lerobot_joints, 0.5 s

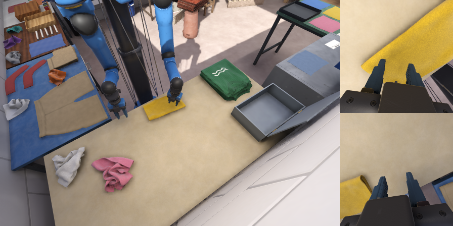R joints 14 -18 137 -1 -107 4, 335 -285 968, 20 -7 -98, -33 -94 0, 41. L joints -22 0 105 7 -110 -31, 378 71 882, -14 -6 -99, -81 -57 15, 45. Torso joints 757. Base. Camera 939 -247 1792, -47 23 -85, 53 85 -6
{"right_j1.pos": 14.5, "right_j2.pos": -18.1, "right_j3.pos": 137.2, "right_j4.pos": -1.0, "right_j5.pos": -107.2, "right_j6.pos": 4.3, "right_grip.pos": 43, "left_j1.pos": -21.6, "left_j2.pos": -0.1, "left_j3.pos": 104.7, "left_j4.pos": 6.7, "left_j5.pos": -110.5, "left_j6.pos": -31.3, "left_grip.pos": 48, "t1.pos": 756.8, "forward.pos": 0.0, "left.pos": 0.0, "turn_left.pos": 0.0}

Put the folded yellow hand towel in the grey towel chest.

{"right_j1.pos": 14.5, "right_j2.pos": -18.1, "right_j3.pos": 137.2, "right_j4.pos": -0.9, "right_j5.pos": -107.2, "right_j6.pos": 4.3, "right_grip.pos": 43, "left_j1.pos": -26.1, "left_j2.pos": 4.1, "left_j3.pos": 99.4, "left_j4.pos": 6.0, "left_j5.pos": -111.2, "left_j6.pos": -46.2, "left_grip.pos": 51, "t1.pos": 756.8, "forward.pos": -0.1, "left.pos": -0.1, "turn_left.pos": 0.0}
